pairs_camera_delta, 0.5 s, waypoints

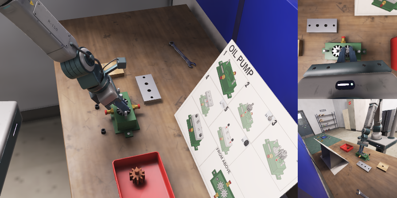R -76 20 1091, 48 50 72, 35 65 -68, 11. Camera 830, 1 -72 -69

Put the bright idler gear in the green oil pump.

position x=+0 y=+2 z=+2 rotation rx=+0.4 ry=+0.2 rz=-0.2 grip=-11
